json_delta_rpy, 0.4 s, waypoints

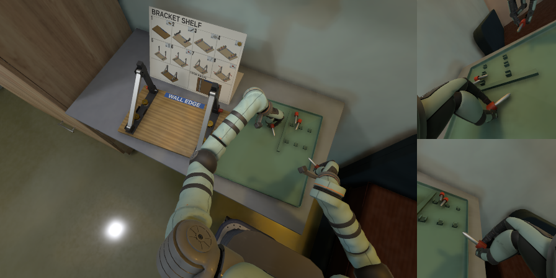R 488 -29 61, 21 17 -96, 87 -48 10, 4, tips 13 27 104, 13 50 105, 6 38 52. L 599 182 19, -9 -7 -99, -60 80 0, 4, tips 12 -26 105, 13 -49 106, 5 -37 57. Base. Camera 148 203 833, 31 22 -92, 47 -88 -5

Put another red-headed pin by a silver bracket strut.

{"right": {"position": {"x": -20.9, "y": 17.7, "z": -0.2}, "rotation": {"roll": -0.6, "pitch": -2.1, "yaw": 8.6}, "grip": 0.00, "thumb": {"thumb_x": 1.4, "thumb_y": 12.2, "thumb_z": -4.1}, "index": {"index_x": 2.0, "index_y": -13.0, "index_z": -4.6}, "middle": {"middle_x": 0.0, "middle_y": -0.5, "middle_z": 0.6}}, "left": {"position": {"x": -27.8, "y": 28.5, "z": 49.9}, "rotation": {"roll": -0.9, "pitch": -1.3, "yaw": 4.9}, "grip": 0.00, "thumb": {"thumb_x": 1.5, "thumb_y": -14.4, "thumb_z": -4.2}, "index": {"index_x": 2.1, "index_y": 14.2, "index_z": -5.2}, "middle": {"middle_x": 0.0, "middle_y": -0.1, "middle_z": -3.8}}, "base": {"forward": 0.1, "left": -0.1, "turn_left": 0.0}}
